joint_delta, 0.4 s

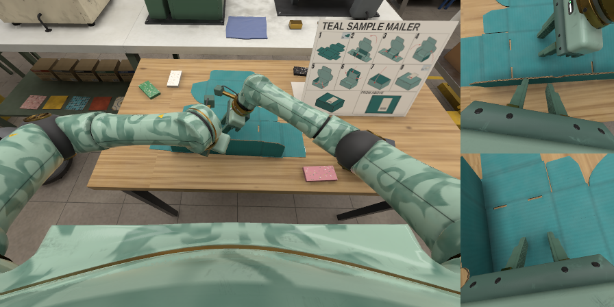R joints 55 12 -62 73 88 -81 -16, 506 27 868, 4 49 -87, 100 -7 0, 41. L joints 64 26 -86 122 77 -118 110, 398 55 930, 41 -3 -91, -33 -94 -11, 36. Torso joints 371. Base. Head 0 62. Camera 117 0 1388, 47 0 -88, 0 -100 0

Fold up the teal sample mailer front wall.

R501502496504498495507501 L565500477539615480188511 B500500500 E499500
